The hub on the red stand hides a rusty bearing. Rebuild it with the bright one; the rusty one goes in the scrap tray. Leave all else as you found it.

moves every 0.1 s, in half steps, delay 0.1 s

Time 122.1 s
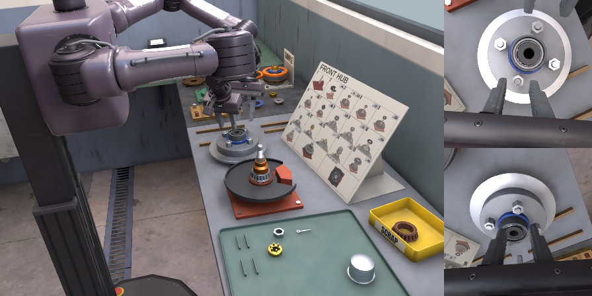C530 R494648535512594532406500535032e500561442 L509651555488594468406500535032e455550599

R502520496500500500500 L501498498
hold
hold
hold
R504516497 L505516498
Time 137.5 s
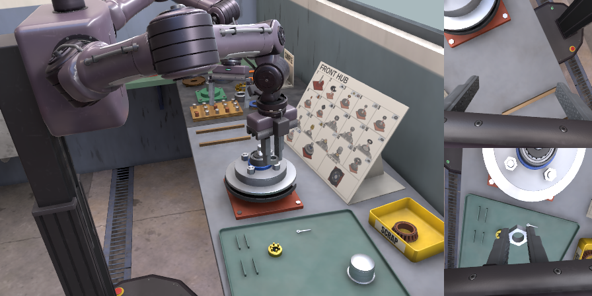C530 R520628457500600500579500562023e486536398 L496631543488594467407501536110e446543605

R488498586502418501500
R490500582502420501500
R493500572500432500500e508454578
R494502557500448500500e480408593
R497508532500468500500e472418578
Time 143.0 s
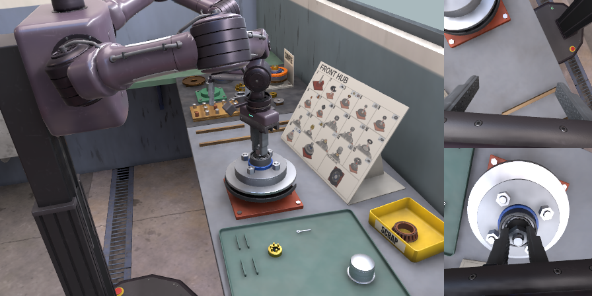C530 R515640482500600499445501584023e497546416 L496631543488594467407501536110e446543604

hold
hold
hold
R502498496502492501500
R502498496502454501500
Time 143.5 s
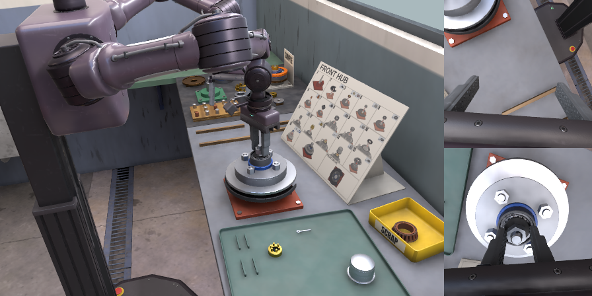C530 R516640483500600500443500582033e497546416 L496631543488594467407501535110e446543605

R501498498500416500500
R502500501500398500500e496474512
R504500500500394500500
R503498499500396500500
R501498498500396500500e495472511
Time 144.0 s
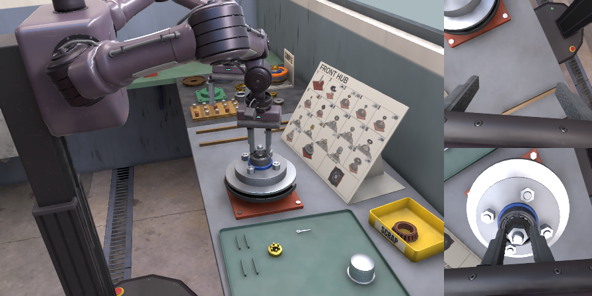C530 R516640483500600500401500515033e496542418 L496631543488594467407501536110e446543605

R504498497500394500500
R504498497500394500500
R503500499500396500500
R503500499500396500500e493472514
R503498499500394500500
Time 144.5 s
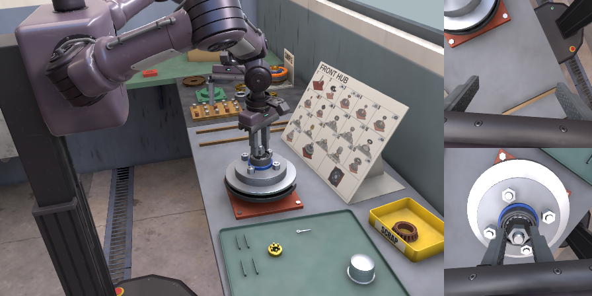C530 R515640483500600500434500425033e495536420 L496631543488594467407501536110e446543605

R503498499500394500500e497490505
R504500497500396500500
R504500497500396500500e501502498
R503498499500394500500
R504498497500394500500e499498502
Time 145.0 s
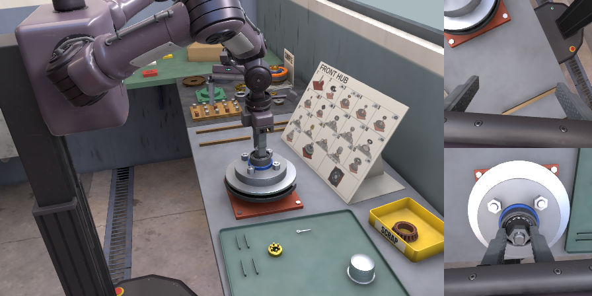C530 R515640483500600500538500408033e494533422 L496631543488594467407501536110e446543604

R503498499500396500500
R503500499500396500500e501502498
R504498497499394502500
R504500497499396502500e501502498
R503498499500396500500
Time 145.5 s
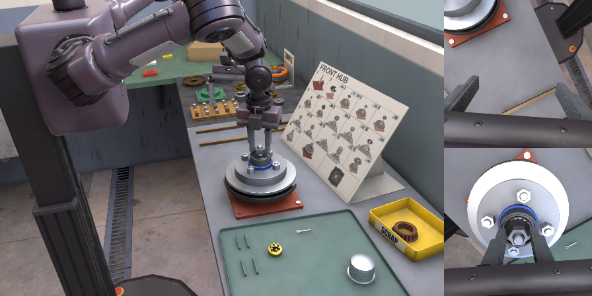C530 R516639483500600500599500483033e494533422 L496631543488594467407501536110e446543605

R503498499502396501500e498496499
R503498499500394500500e498496499
R502500496500394500500e500500500
R504500497500396500500e499498502
R503500499500402500500
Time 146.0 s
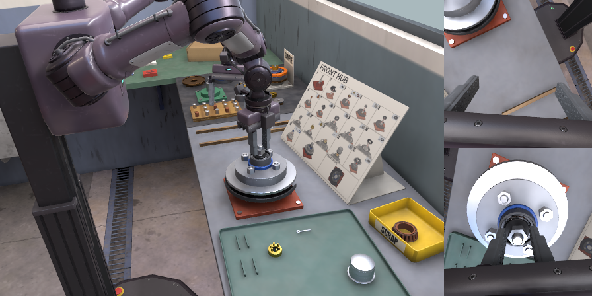C530 R516639483500600500567500574033e494533421 L496631543488594467407501536110e446543604

R503498499500438500500
hold
R501500498499498502500
R501500498499500502482
R504500497
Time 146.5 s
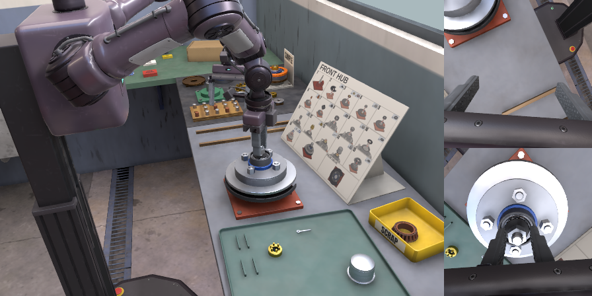C530 R515639483500600500545500590033e493532423 L496631543488594467407501536110e446543604

hold
R503500499
hold
hold
R504500502500508500500
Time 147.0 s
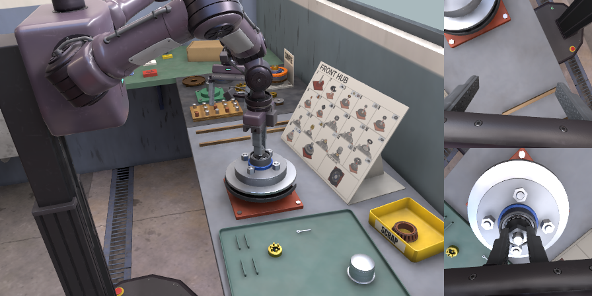C530 R515639482500600500545500589023e493532423 L496631543488594467407501536110e446543604

R504500502500546500500
R504500502503584499500
R502500501503602499500
R502500501500606500500
R502500501500606500500
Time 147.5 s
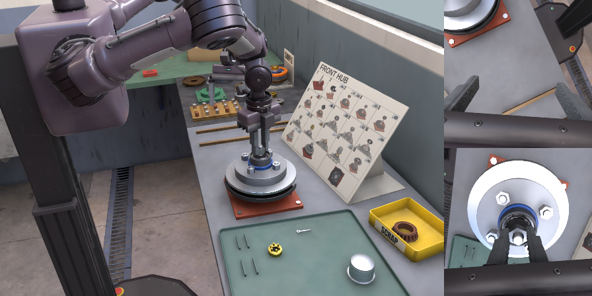C530 R515639482500600499593500537023e495537420 L496631543488594467407501536110e446543604

R502500501501606498500
R502500501501606498500e504516493
R502500501500606500500
R502500501501606498500
R502500501501606498500
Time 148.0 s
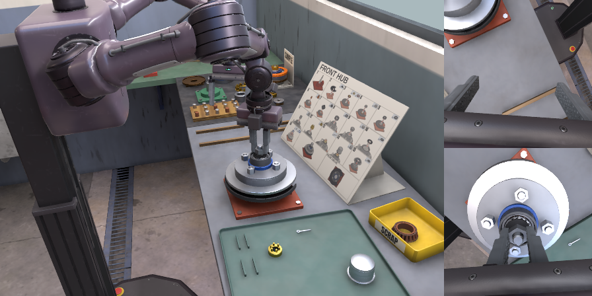C530 R516639482500600500581500441023e496543417 L496631543488594467407501536110e446543605

R502500501500606500500e502512496
R502500501500608500500e499494502
R502500501500606500500
R502500501500606500500e500496504
R502500501500606500500e499490506
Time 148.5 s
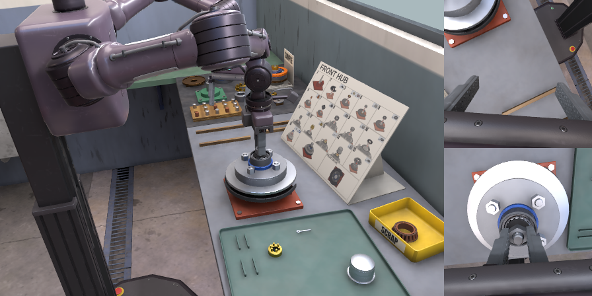C530 R516640482500600500503500400023e496545416 L496631543488594467407501536110e446543605

R502500501500606500500
R502500501500606500500e500498504
R502500501500606500500
R502500501500606500500e500496504
R502500501500608500500e500494504
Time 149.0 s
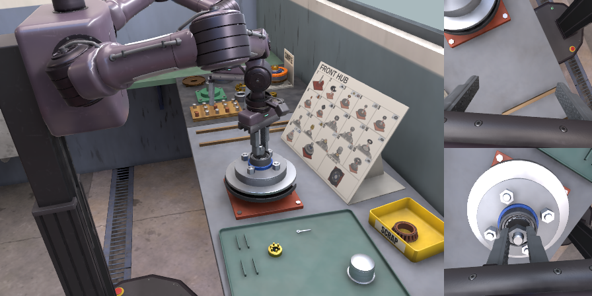C530 R516640482500600500412500452023e496544417 L496631543488594467407501536110e446543605

R502500501500606500500
R502500501500606500500e500498504
R504500502500608500500e499492502
R504500502500606500500e501500503
R504500502500606500500e500494504
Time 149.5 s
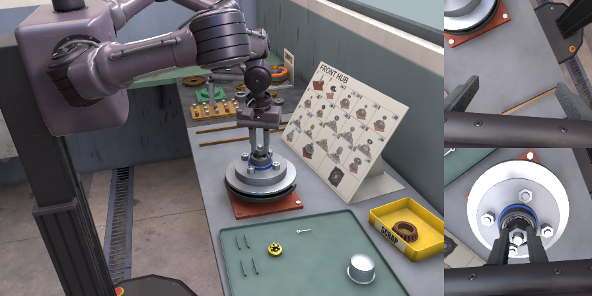C530 R515640482500600500413500549023e496545417 L496631543488594467407501536110e446543605

R504500502500600500500
R504500502500562500500
hold
R504500502500504500500
hold
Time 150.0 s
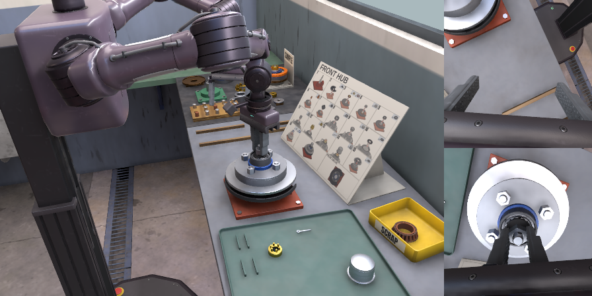C530 R515640482500600500445500583023e496545416 L496631543488594467407501536110e446543605

hold
R504500502500500500510
hold
hold
hold
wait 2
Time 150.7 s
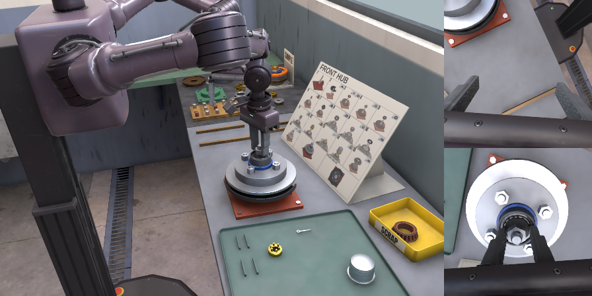C530 R516640483500600500445500583033e497545417 L496632543488594467406501535110e446543605

R502498496500492500500
R502498496502456501500e497488501
R502498496502416501500
R504500497500398500500e496474512
R503500499500396500500
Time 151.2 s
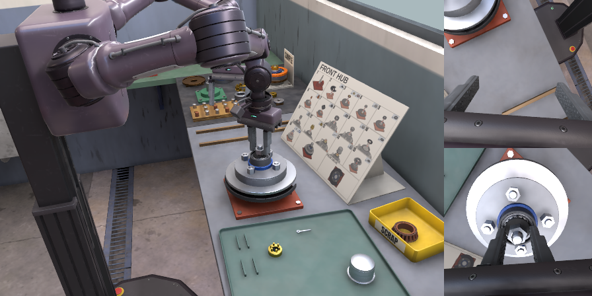C530 R516640483500600500410500544033e496542417 L496631543488594467407501536110e446543605

R502498501500394500500
R503500499500394500500e494474512
R504500497500396500500
R504498497500396500500
R503498499500394500500e493472514
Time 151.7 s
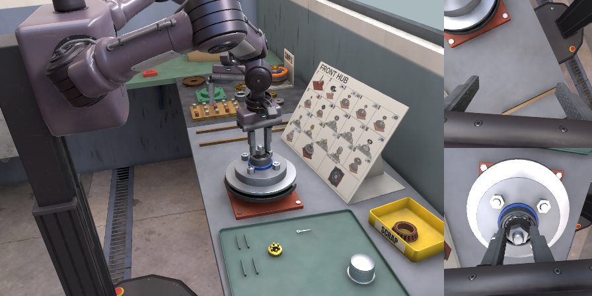C530 R516640483500600500415500448033e495536420 L496631543488594467407501536110e446543605

R501500498500394500500
R503498499500396500500e498492504
R504498497500396500500
R504500497500394500500e501500498
R503500499500394500500
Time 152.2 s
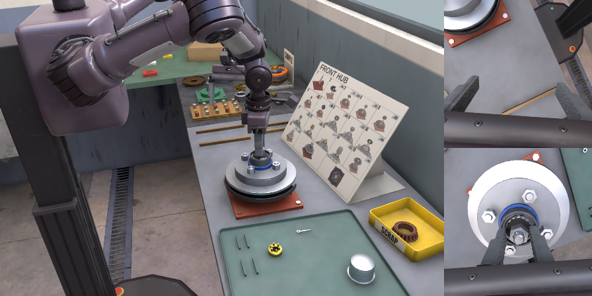C530 R515640483500600500499500400033e494533422 L496631543488594467407501536110e446543604

R504500497500396500500e500500500
R503498499500396500500
R503500499500394500500e500500500
R503500499500394500500
R504500497500396500500e501502498
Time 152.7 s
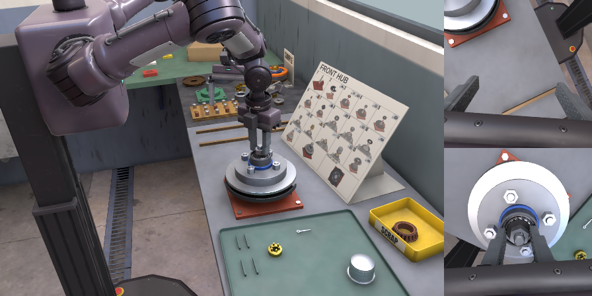C530 R515640483500600500578500438033e494533422 L496631543488594467407501536110e446543604

R504498497500396500500
R504500497499396502500e500502500
R503498499499394502500
R503498499500394500500e498496499
R503498499500396500500
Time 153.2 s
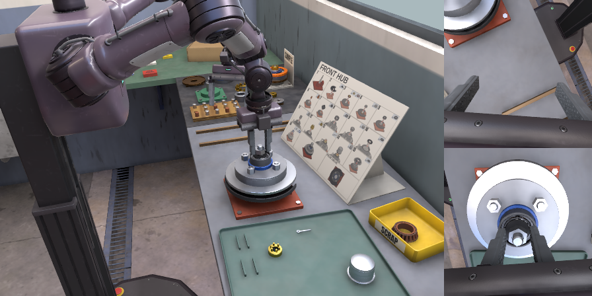C530 R516639483501600500591500542033e494533422 L496631543488594467407501536110e446543604

R502500496500396500500
R503500499500402500500
R501500498499440502500
R503500499501480503500
hold
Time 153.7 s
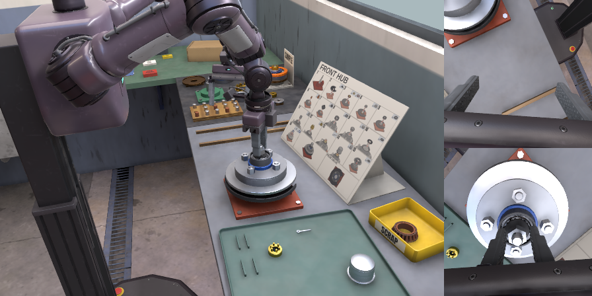C530 R515640483500600500545500589033e493530424 L496631543488594467407501536110e446543605

R504500497500500500482
hold
hold
hold
hold
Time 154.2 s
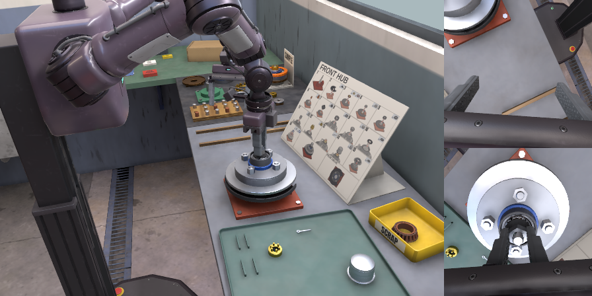C530 R515640482500600500545500589023e493530424 L496631543488594467407501536110e446543604

hold
R502498501500508500500
R502498501500544500500
R502498501500584500500
R502498501500602500500
R502498501500606500500
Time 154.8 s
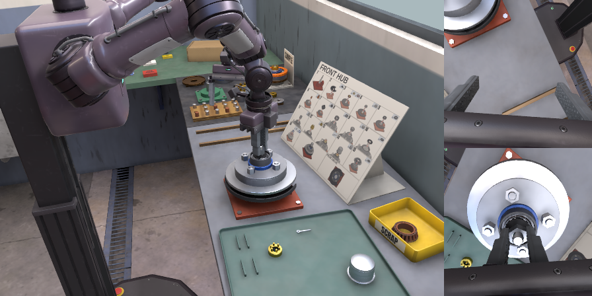C530 R515640482500600500578500563023e494534422 L496631543488594467407501536110e446543605

R502498501500606500500
R502498501501606498500
R504498502501606498500
R504498502500606500500
R504498502500608500500e504518493
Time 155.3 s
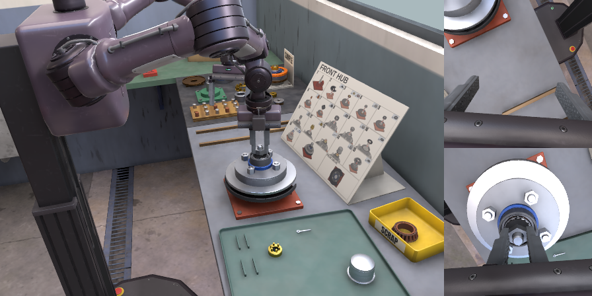C530 R515640482500600500595500468023e496541418 L496631543488594467407501536110e446543605

R502498501500608500500
R502498501500606500500
R502498501500606500500e502510496
R502498501500606500500e500494504
R502498501500606500500
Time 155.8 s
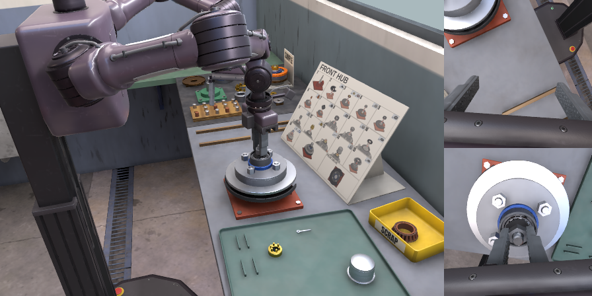C530 R515640482500600500523500403023e496544417 L496631543488594467407501536110e446543605

R502498501500606500500e500496504
R502498501500606500500e499490506
R502498501500608500500
R502498501500606500500e500498504
R502498501500606500500
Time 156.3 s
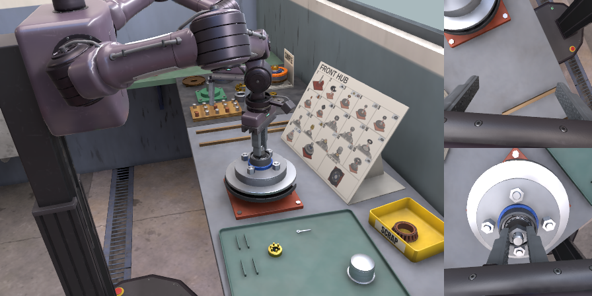C530 R515640482500600500430500429023e496545416 L496631543488594467407501536110e446543605

R502498501500606500500e500496504
R502498501500606500500e499490506
R502498501500606500500
R502498501500604500500e500496504
R502498501500604500500e500492504
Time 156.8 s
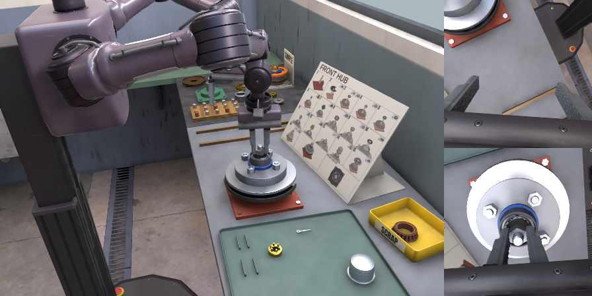C530 R515640482500600500402500522023e496544417 L496631543488594467407501536110e446543605

R504498502500606500500e501500503
R504498502500598500500e500496504
R504498502500560500500
hold
R502498501500504500500
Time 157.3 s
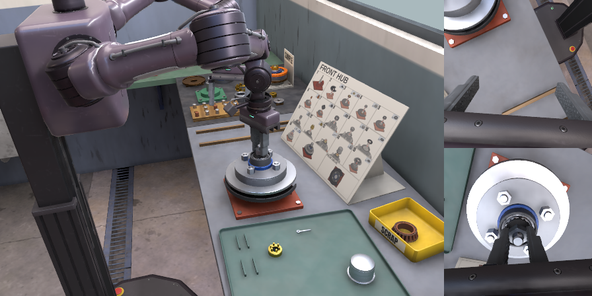C530 R515640482500600500445500583023e496544417 L496631543488594467407501536110e446543605

hold
hold
R502498501500498500510
hold
hold
hold
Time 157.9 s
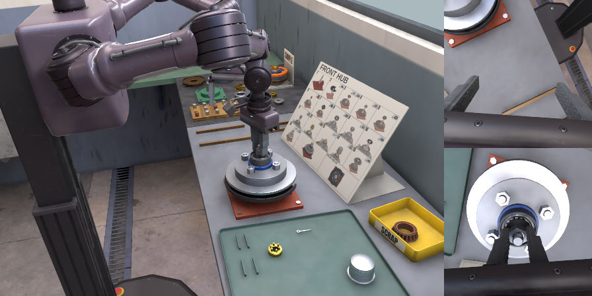C530 R515640483500600500446500584030e496544417 L496631543488594467407501536110e446543605

R503500499500492500500
R504500497500454500500e497484505
R504500497500414500500
R504498497500398500500
R502500496499396502500e495474513
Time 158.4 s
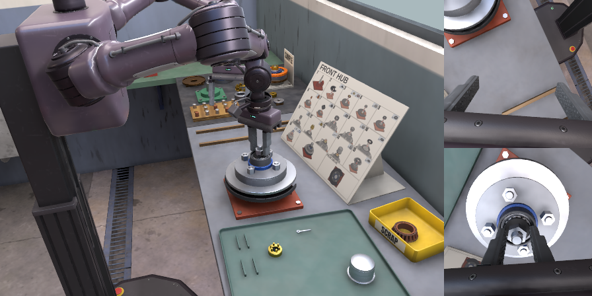C530 R516640483501600500415500552033e496541418 L496631543488594467407501535110e446543605

R503498499499396502500
R503498499500396500500
R503500499500394500500e494474512
R504500497500394500500
R504498497500396500500
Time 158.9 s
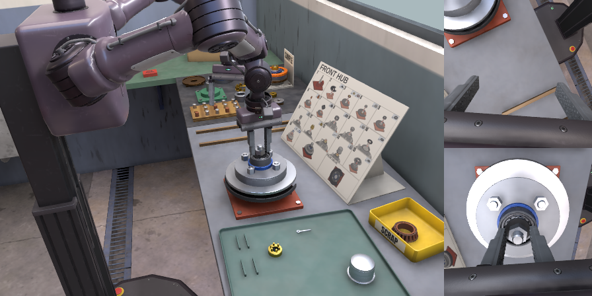C530 R516640483500600500410500456033e494535421 L496631543488594467407501536110e446543605

R503498499500396500500e497490505
R503500499502394501500
R504500497500394500500e500500500
R504498497500396500500
R503498499500396500500e501502498
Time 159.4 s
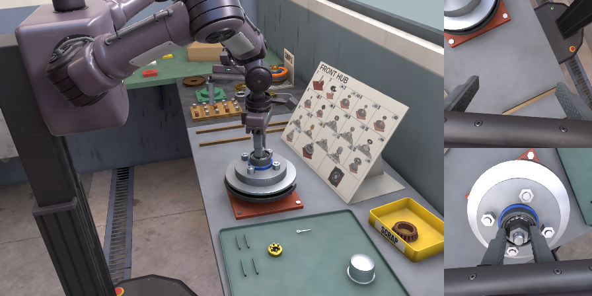C530 R515640483500600500479500402033e494533422 L496631543488594467407501536110e446543604

R503500499500394500500
R504500497500394500500e500502500
R504498497500396500500
R504500497500396500500e500498500
R503500499500394500500
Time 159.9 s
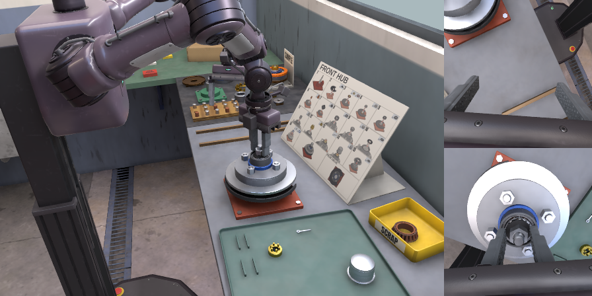C530 R516640483500600500578500437033e494533422 L496631543488594467407501536110e446543604

R503500499500394500500e500502500
R503498499499396502500
R504498497499396502500e501502498
R503498499500394500500
R501500498500394500500e500500500
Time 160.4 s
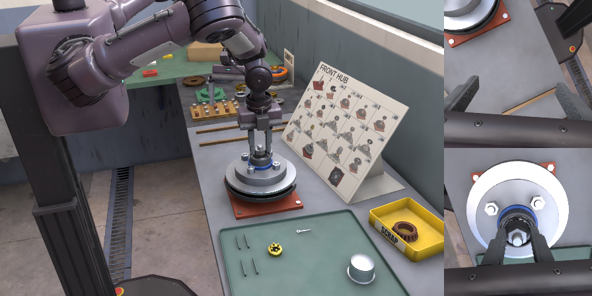C530 R516640483500600500597500523033e494534422 L496631543488594467407501536110e446543604

R503500499500396500500
R504500497502402501500
R504498497500440500500
R501500498500480500500
R501500498
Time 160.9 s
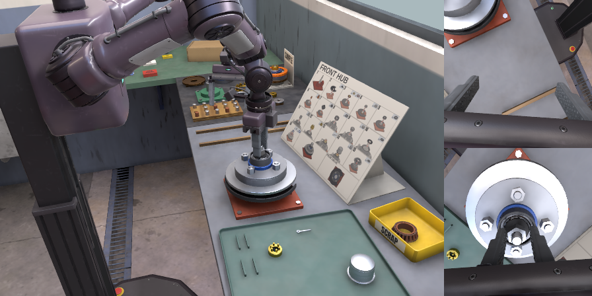C530 R516640483501600500545500589033e493532423 L496631543488594467407501536110e446543604

R503500499499500502482
hold
hold
hold
hold
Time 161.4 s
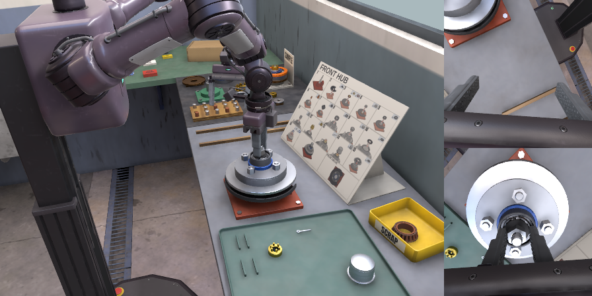C530 R515640483500600499545501589025e493532423 L496631543488594467407501536110e446543604

hold
R504498500503508499500
R504498500503544499500
R504498500500584500500
R504498500500602500500
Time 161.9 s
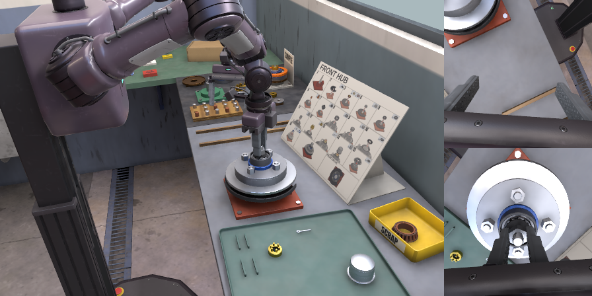C530 R515640482500600500564500576023e494534422 L496631543488594467407501536110e446543604

R504498500501606498500
R504498500501606498490
R503498499500604500500
R503498499500604500500
R503498499500606500500e504518493
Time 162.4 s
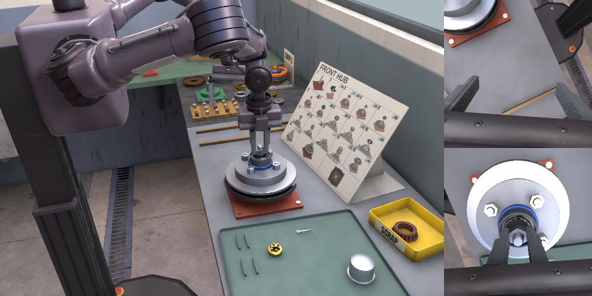C530 R515640483500600500599500487023e496541418 L496631543488594467407501536110e446543605

R503498499500606500500
R502498501500606500500
R502498501500604500500e502508501
R502498501500604500500e499490506
R502498501500604500500
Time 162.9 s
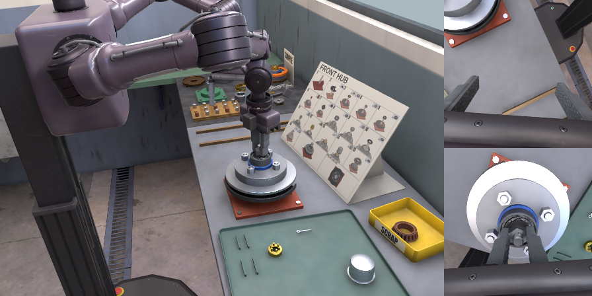C530 R516640482500600500550500414023e496545416 L496631543488594467407501536110e446543605

R502498501500606500500e501502503
R502498501500606500500e500494504
R502498501500604500500
R502498501500604500500e500496504
R502498501500606500500e499494506
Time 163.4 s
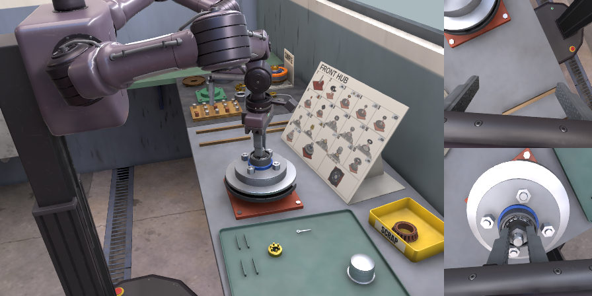C530 R516640482500600500446500416023e496545416 L496631543488594467407501536110e446543605

R502498501500606500500e500498504
R502498501500606500500e500496504
R502498501500604500500
R504498502500604500500e500494504
R504498502500606500500e499488506
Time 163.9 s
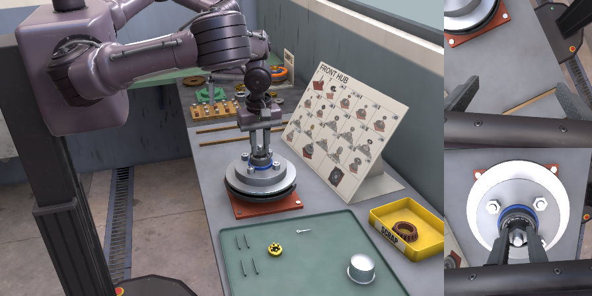C530 R515640482500600500400500501023e496545417 L496631543488594467407501536110e446543605

R504498502500606500500
R504498502500606500500e500496504
R504498502500598500500
R504498502500560500500
hold
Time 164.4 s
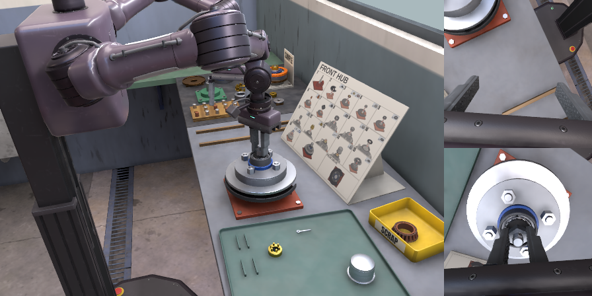C530 R515640482500600500438500578023e496545417 L496631543488594467407501536110e446543605

hold
R504498502500500500500
hold
hold
R504498502502498501510
